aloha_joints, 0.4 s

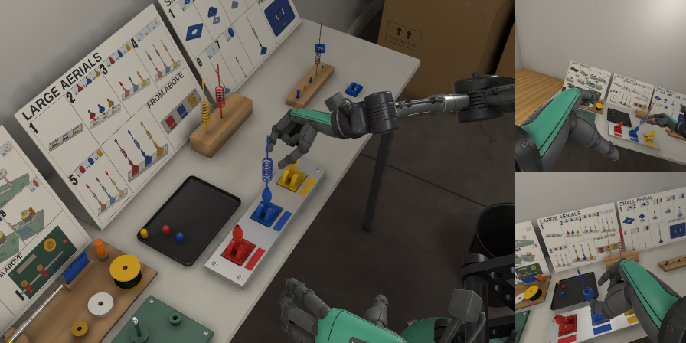R joints 32 38 -33 125 6 -83 109, 553 -147 187, 53 46 -71, 65 -76 0, 19, tips 15 23 124, 15 70 126, 6 44 69, -10 41 61, -21 39 55. L joints 9 40 37 137 85 -79 49, 408 246 372, 21 -80 -57, -98 -14 -17, 96, tips 15 12 123, 21 -106 124, 4 -106 125, -13 -107 122, -28 -104 102. Torso joints 236. Base. Camera 423 661 1081, 14 -64 -76, -98 -20 0
[0.163, 0.704, 0.651, 2.391, 1.479, -1.387, 0.856, 1.00, 0.015, 0.012, 0.123, 0.021, -0.106, 0.124, 0.004, -0.106, 0.125, -0.013, -0.107, 0.122, -0.028, -0.104, 0.102, 0.559, 0.658, -0.576, 2.185, 0.102, -1.444, 1.903, 0.20, 0.015, 0.023, 0.124, 0.015, 0.070, 0.126, 0.006, 0.044, 0.069, -0.010, 0.041, 0.061, -0.021, 0.039, 0.055, 0.236, 0.000, 0.000, 0.000]

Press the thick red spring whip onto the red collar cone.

[0.163, 0.704, 0.651, 2.391, 1.479, -1.387, 0.855, 1.00, 0.015, 0.012, 0.123, 0.021, -0.106, 0.124, 0.004, -0.106, 0.125, -0.013, -0.107, 0.122, -0.028, -0.104, 0.102, 0.529, 0.715, -0.470, 2.117, 0.123, -1.399, 1.923, 0.20, 0.015, 0.023, 0.124, 0.015, 0.070, 0.126, 0.006, 0.044, 0.072, -0.010, 0.041, 0.065, -0.021, 0.039, 0.058, 0.236, 0.000, 0.000, 0.000]
